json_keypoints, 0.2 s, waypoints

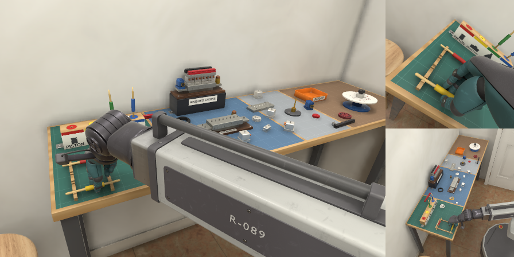R 522 404 20, -3 8 -100, 96 27 -1, 11, tips 15 36 122, 24 63 122, 6 61 123, -8 31 79, -18 32 70. Base. Camera -29 282 475, 86 -18 -48, -18 -98 4
{"arm": {"points": [525.5, 394.1, 139.6, 507.0, 399.5, 20.2, 536.4, 407.8, 19.9], "thumb": [15.5, 36.0, 122.3], "index": [23.8, 62.6, 122.5], "middle": [6.4, 60.5, 123.3], "ring": [-8.3, 30.9, 78.6], "little": [-18.1, 32.4, 70.4]}, "base": [0.0, 0.0, 0.000]}

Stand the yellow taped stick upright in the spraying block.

{"arm": {"points": [525.5, 393.8, 139.2, 512.0, 400.7, 19.8, 531.3, 406.1, 19.6], "thumb": [15.4, 43.0, 119.3], "index": [22.8, 57.6, 121.5], "middle": [6.4, 56.5, 121.3], "ring": [-8.3, 29.9, 74.6], "little": [-17.1, 31.4, 67.4]}}
